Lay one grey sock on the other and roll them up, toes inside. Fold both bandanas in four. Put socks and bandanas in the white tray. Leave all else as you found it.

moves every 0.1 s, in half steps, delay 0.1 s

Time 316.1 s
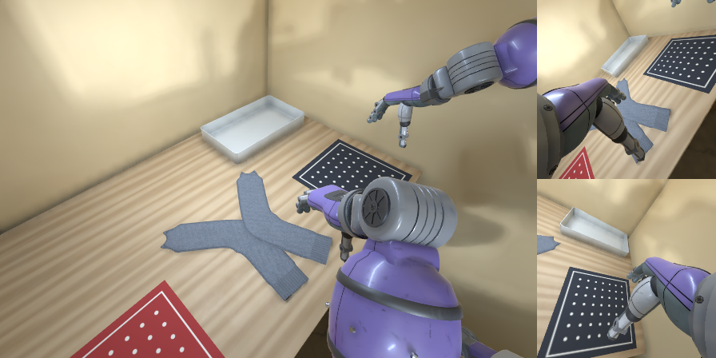C546 R580590382500600500461500592096t515488623i521606624m504606625r487607622e664524357 L531598311500600500539500408096t515512623i521394624m504394625r487393622e532594228

hold
Le505516512
Le513542533
Le520556548
Le525556556
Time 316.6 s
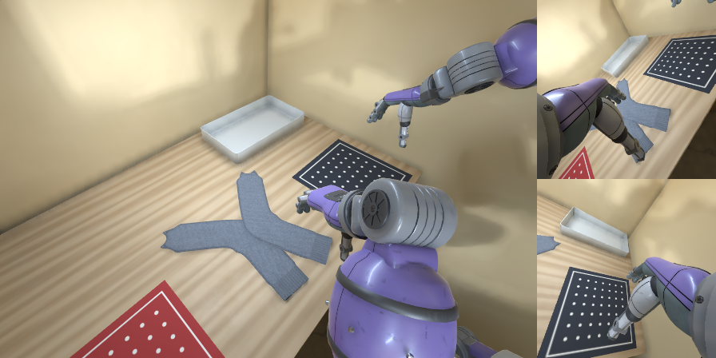C546 R580590382500600500461500592096t515488623i521606624m504606625r487607622e664524357 L531599311500600500539500408096t515512623i521394624m504394625r487393622e535601234

Le527554563
Le527546561
Le520530544
hold
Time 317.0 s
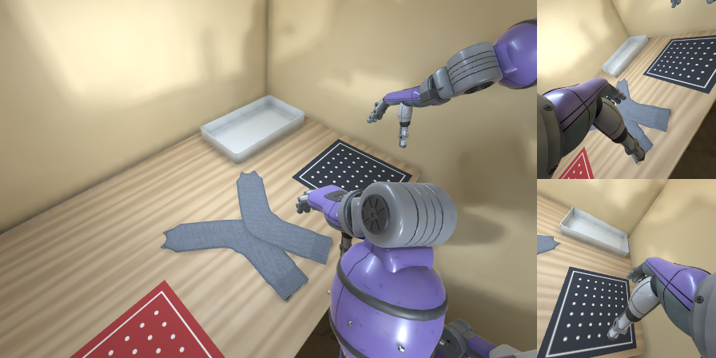C546 R580590382500600500461500592096t515488623i521606624m504606625r487607622e664524357 L531598311500600500539500408096t515512623i521394624m504394625r487393622e540611246

hold
hold
B501502500
B503506500
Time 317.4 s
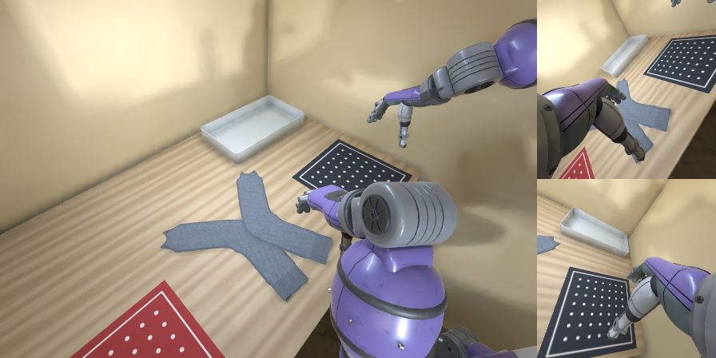C546 R580590382500600500461500592096t515488623i521606624m504606625r487607622e664524357 L531598311500600500539500408096t515512623i521394624m504394625r487393622e540611246

B506511500
B509516500
B511521500
B513525499
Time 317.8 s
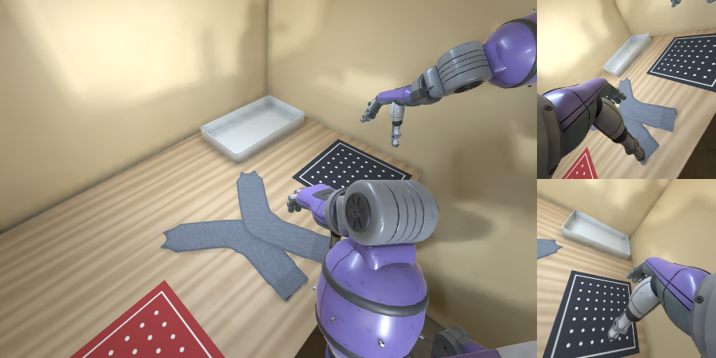C546 R573590382500600500461500592096t515488623i521606624m504606625r487607622e656524358 L523598311500600500539500408096t515512623i521394624m504394625r487393622e532611247

B515528499
B517532500
B519534500
B519535500
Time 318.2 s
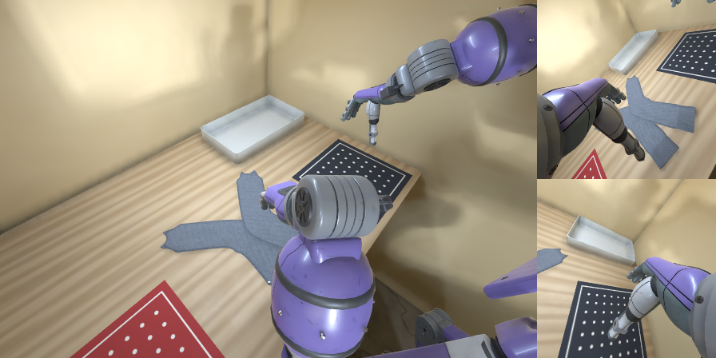C546 R557590384500600500462500592096t515488623i521606624m504606625r487607622e641524360 L508599313500600500539500408096t515512623i521394624m504394625r487393622e517611249

B519536499
B519536499
B519535500
B518534500
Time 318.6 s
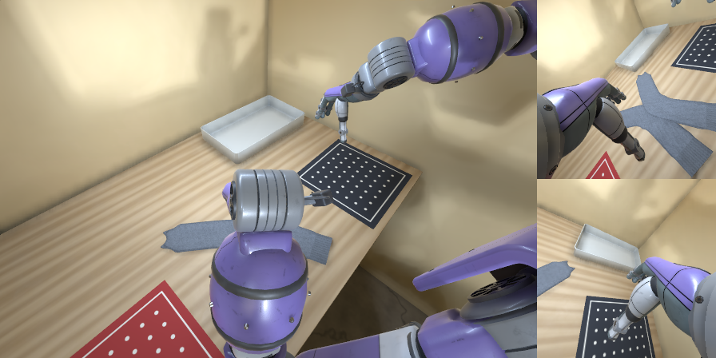C546 R542590386500600500462500592096t515488623i521606624m504606625r487607622e627524361 L492598315500600500538500408096t515512623i521394624m504394625r487393622e503611250

B517531499
B515528499
B513525500
B511521500
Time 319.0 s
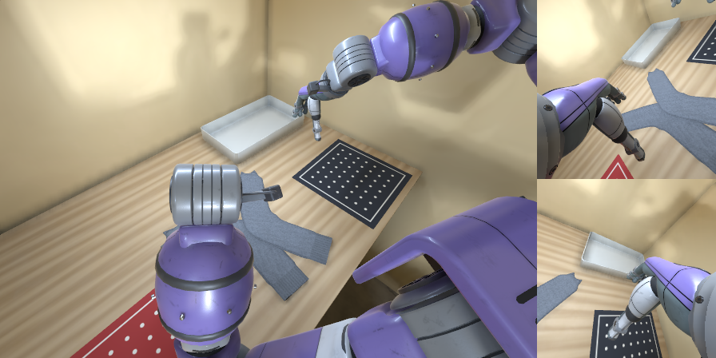C546 R525590387500600500462500592096t515488623i521606624m504606625r487607622e609524363 L475599317500600500538500408096t515512623i521394624m504394625r487393622e484611252

B509517500
B506512500
B504506500
hold
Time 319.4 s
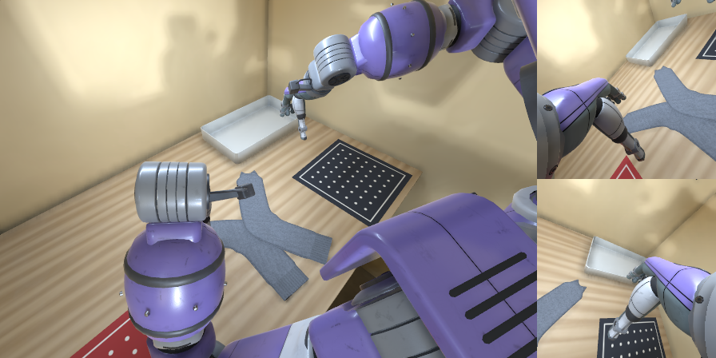C546 R518590388500600500462500592096t515488623i521606624m504606625r487607622e602524363 L469599317500600500538500408096t515512623i521394624m504394625r487393622e478611253

hold
hold
hold
hold
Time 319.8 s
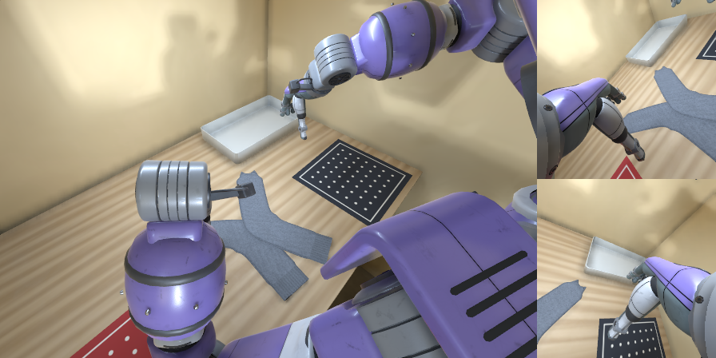C546 R519590388500600500462500592096t515488623i521606624m504606625r487607622e603524364 L469599317500600500538500408096t515512623i521394624m504394625r487393622e478611253

hold
hold
R500496500 L500496500e497492492
R500480500e507508511 L500482500e487466471
R500462500502500500500e511508515 L500466500502500500500e480436456
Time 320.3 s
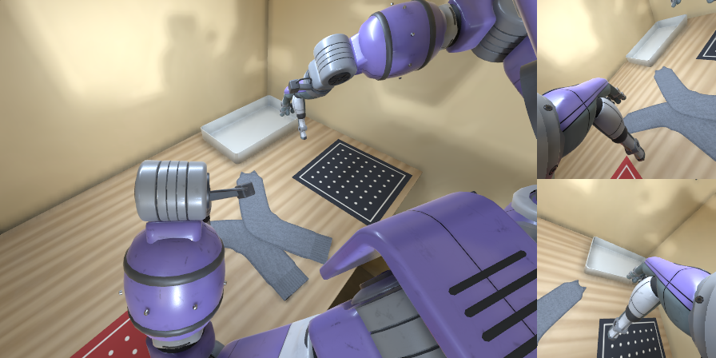C546 R519589388500600500462500592096t515488623i521606624m504606625r487607622e603525364 L469598317500600500538500408096t515512623i521394624m504394625r487393622e477607250

R500454500e509498509 L500456500e480422452
R500456500e506492505 L500456500e484420454
R500470500e504494504 L500468500e490428459
R500492502498500500500e502510504 L500488500498500500500e491450465
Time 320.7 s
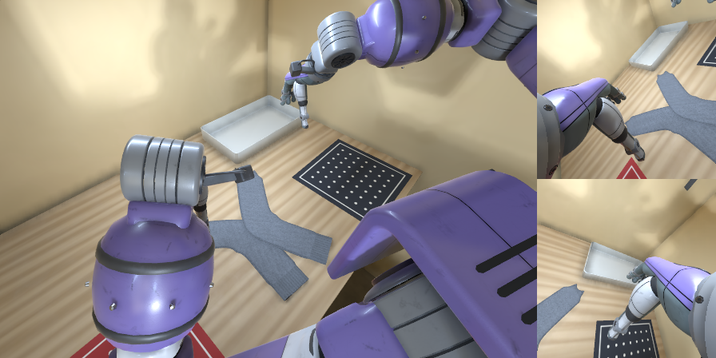C546 R519579388500600501462499592096t515488623i521606624m504606625r487607622e604523366 L469588317500600501538501408096t515512623i521394624m504394625r487393622e473591241

R500504502e501516506 L500500500e494474479
R500504500 Le497494492
L500500500
hold
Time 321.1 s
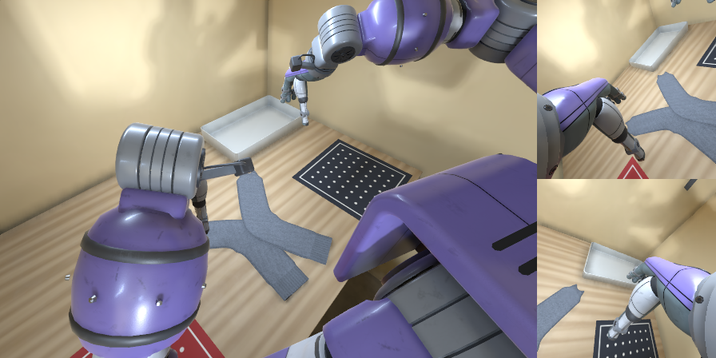C546 R519580388500600500462500592096t515488623i521606624m504606625r487607622e604526366 L469588318500600500538500408096t515512623i521394624m504394625r487393622e472587238

R500498500
R500502498498500500500
R495508490494500503500
R490516477485498509500
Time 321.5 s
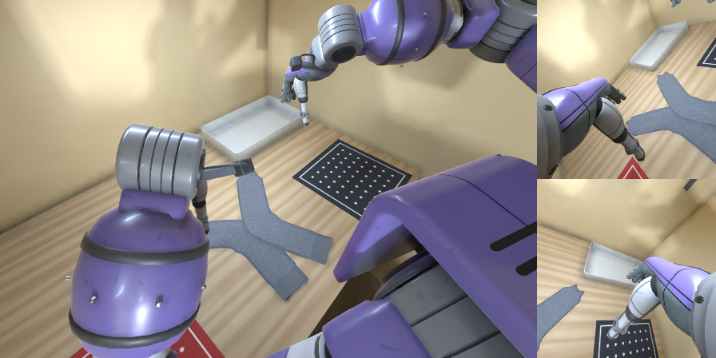C546 R519580388500600499462501592096t515488623i521606624m504606625r487607622e604526367 L469588317500600500538500408096t515512623i521394624m504394625r487393622e472587238

R483524462475496514500
R477530448464496519500e509528509
R472532435456498524500e511530509
R469526423445500529500e513542511
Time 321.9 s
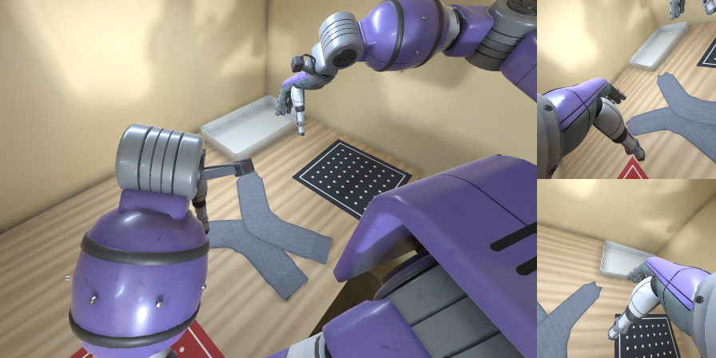C546 R514586377488597477459516590096t515488623i521606624m504606625r487607622e606532368 L469588317500600500538500408096t515512623i521394624m504394625r487393622e472587238

R466516413435502534500e519550512
R462500408428506540500e523556510
R462480412420512543500e527566508
R465458425412518544500e530572505
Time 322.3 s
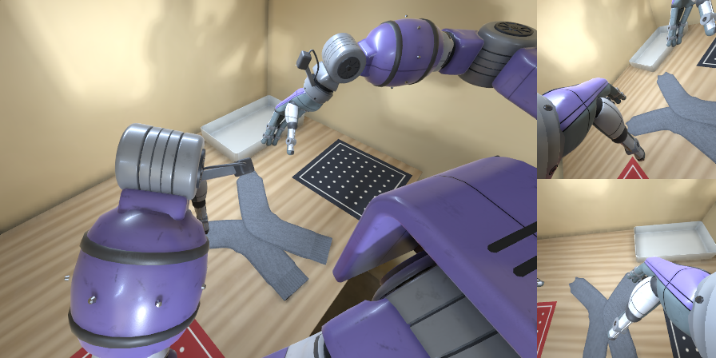C546 R506587359468573440454543577096t515488623i521606624m504606625r487607622e610541370 L469588317500600500538500408096t515512623i521394624m504394625r487393622e472587238

R469436445406526546500e534574501
R474416476399532547500e536574497
R483402507393538547500e535574493
R492394543388544542500e533572489
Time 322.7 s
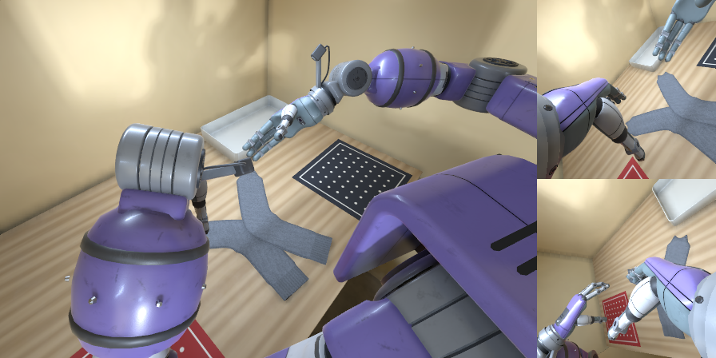C546 R498568346437494423444572540096t515488623i521606624m504606625r487607622e618560370 L469588317500600500538500408096t515512623i521394624m504394625r487393622e472587238

R503398577384546538500e529566487
R515414604380546536500e525560484
R529440625377548531500
R540476636377546525500
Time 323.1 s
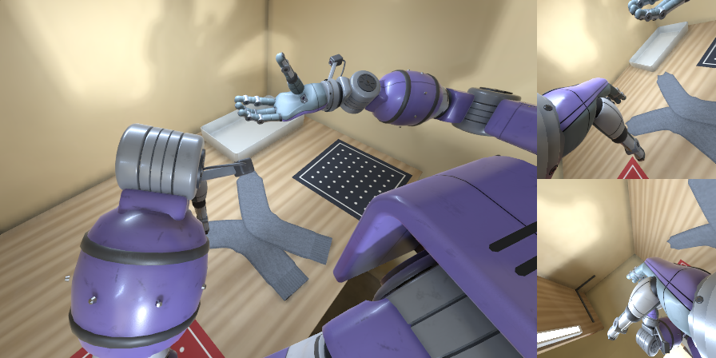C546 R499546366430431483430571497096t515488623i521606624m504606625r487607622e624572367 L469588317500600500538500408096t515512623i521394624m504394625r487393622e472587238

R550512637374544521500e518552480
R556550619376540515500e516550479
R561584600377538509500e516546477
R564610574377536505500e516542475
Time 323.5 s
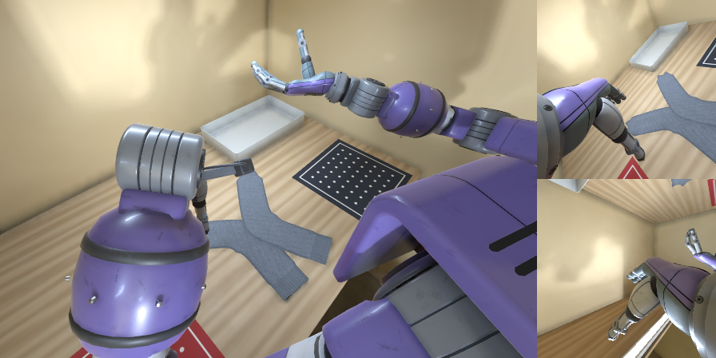C546 R509549394444441559417546468096t515488623i521606624m504606625r487607622e627580364 L469588317500600500538500408096t515512623i521394624m504394625r487393622e472587238

R563628542382532500500e516540475
R562636507388528494500e516538477
R558628475396522491500e516534477
R557616451403518487500e516530477
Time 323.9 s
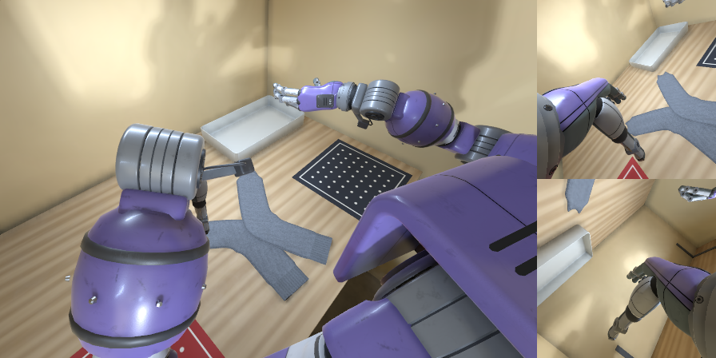C546 R525583405467524591408511463096t515488623i521606624m504606625r487607622e632590358 L469588317500600500538500408096t515512623i521394624m504394625r487393622e472587238

R558604431407514484500e514526477
R555586419417508483500e514524479
R554570412425504481500e514522481
R554554412432502480500e512518483
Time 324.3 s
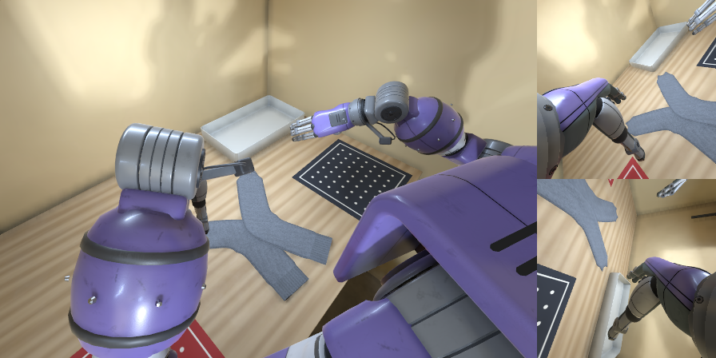C546 R538606388480579558405500468096t515488623i521606624m504606625r487607622e636596353 L469588317500600500538500408096t515512623i521394624m504394625r487393622e472587238

R552536416439500481500e512516483
R547524424449496483500e509514485
R542516433457494484500e507512487
R537510445467496487500e505508490
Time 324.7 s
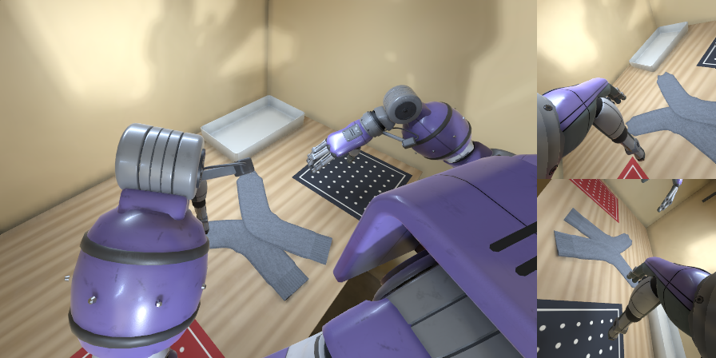C546 R550615369492598519406499467096t515488623i521606624m504606625r487607622e638599349 L469588317500600500538500408096t515512623i521394624m504394625r487393622e472587238

R530504456475496490500e505506492
R523502470481496490500e502504496
R512500483488498495500e498502498
R505500492494498497500
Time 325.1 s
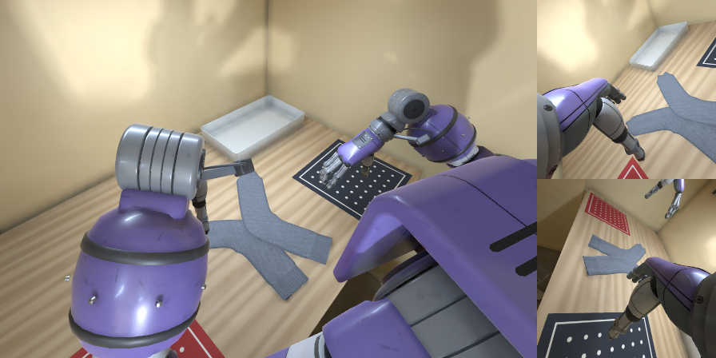C546 R556616359499600501406500465096t515488623i521606624m504606625r487607622e639600348 L469588317500600500538500408096t515512623i521394624m504394625r487393622e472587238

hold
R500500500
hold
Lm500501500r500501500
R489504489500494500500t500506501i500494501m500494500r500494500 L505504512500510500500t500494501i500506501m500506500r500506500
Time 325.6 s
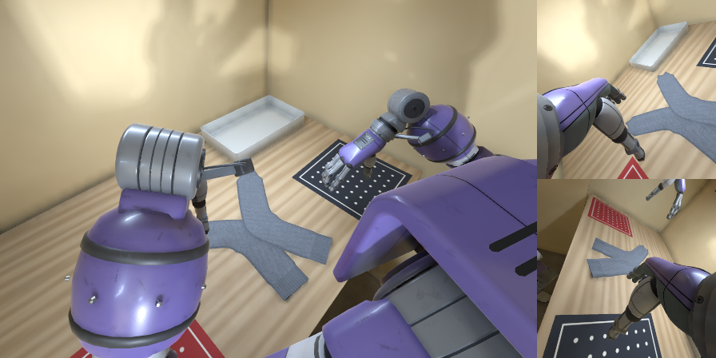C546 R557615359500600500407500464096t515488623i521606624m504606625r487607622e639600348 L469588317500600500538500408096t515512623i521394624m504394625r487393622e472587238

R471508469500486500500t500511501i500489501m500488500r500488500 L513510535500524500500t500489501i500511501m500512500r500512500
R454512454500478500500t500511501i500488501m500488500r500488500 L520514550500534500500t500488501i500512501m500512500r500512500
R445516441500470500500t500512500i500488500m500488500r500488500 L521516554500538498500t500487500i500512500m500512500r500512500
R441520437500468498500t500512500i500489500m500488500r500488500 L521516554502538498500t500488500i500511500m500512500r500512500
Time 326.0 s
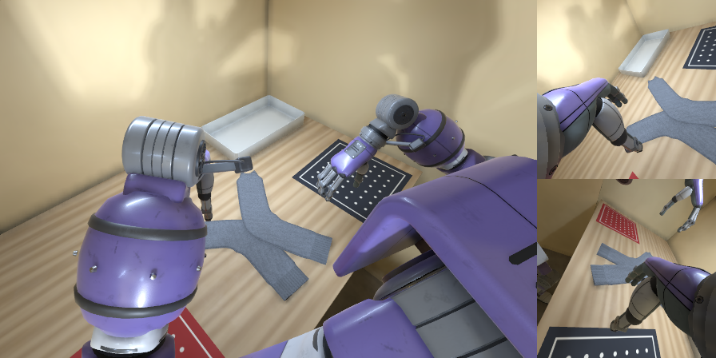C546 R548618349500600500414500449075t515501624i521591626m504592625r488592622e630602348 L473591327500600499516499401074t515498624i521409626m504408625r488408622e469585243

R441524439502468500500t500512500i500490500m500488500r500488500 L521516554502538500500t500488500i500510500m500512500r500512500
R445536441500470500500t500512500i500489500m500488500r500488500 L521516554502538500500t500488500i500511500m500512500r500512500
R450548447500474500500t500511500i500489500m500488500r500488500 L521516554502538498500t500489500i500511500m500512500r500511500
R458552454500478500500t500509500i500495500m500495500r500495500 L523516556502538498500t500492500i500505500m500505500r500505500
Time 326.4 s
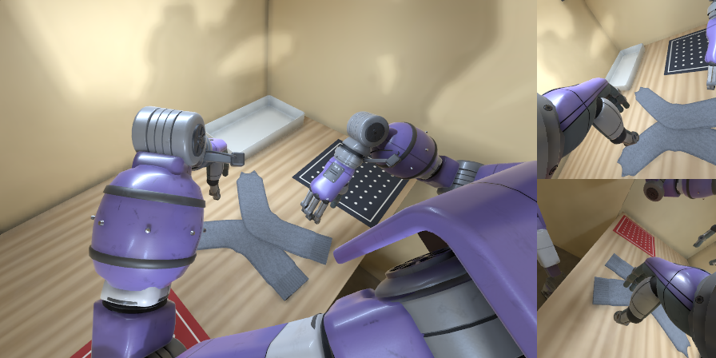C546 R536626336501600501427501431045t515516624i521576626m504576625r488576622e618604345 L477594339501600500487500401044t515483624i521424626m504424625r488424622e468585252

R469548465500484500500t500502500i500495500m500496500r500496500 L521516554502536500500t500498500i500505500m500504500r500504500
R482532478500490502500t500502500 L521516554502538500500t500501500i500502500m500501500
R493512493t500505499i500495499m500497499 L521516552502538500500t500495499i500505499m500503499
Rt500502500i500499500m500499500 L521518552502538500500t500498500i500501500m500501500
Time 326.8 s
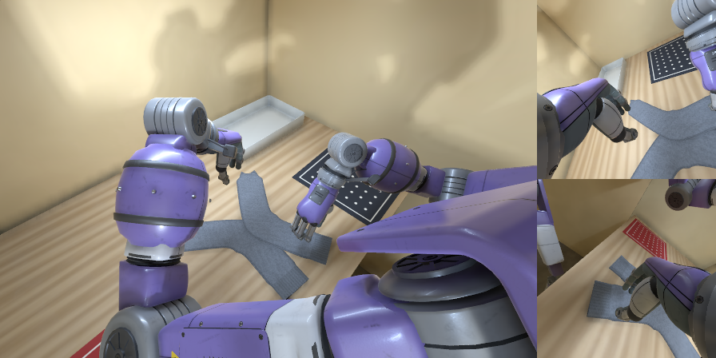C546 R531633331501600501434501425037t515520624i521572626m504572625r488573622e614606343 L481597349501600500463501407038t515480624i521428626m504427625r488427622e469586262

R500500500i500501500 L520520550500536500500t500495499i500503499m500502499
L518526548500536500500t500501500i500499500m500499500
L518534546502534500500
L520550548502532500500m500499501
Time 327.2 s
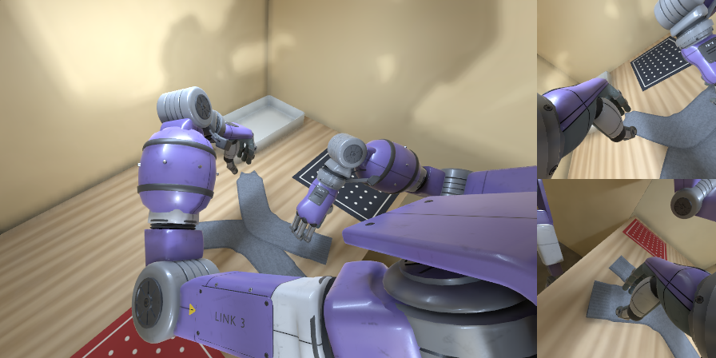C546 R531633331500600501433501425035t515522624i521572625m504572625r488572622e614606343 L486604361501600500436501423034t515477624i521429625m504428625r488428622e473587279

L519572552500532500500
L519588552500532500500
L520594548502532500500
L516588542502528500500
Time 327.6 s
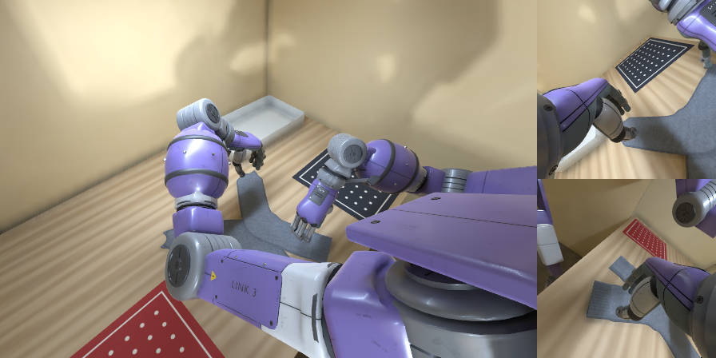C546 R531633331500600501433501425035t515522624i521572625m504572625r488572622e614606343 L490619371502600500421501438035t515478624i521429625m504428626r488428622e478589288

L515576535502524500500
L510548523502516502500
L503520510
hold
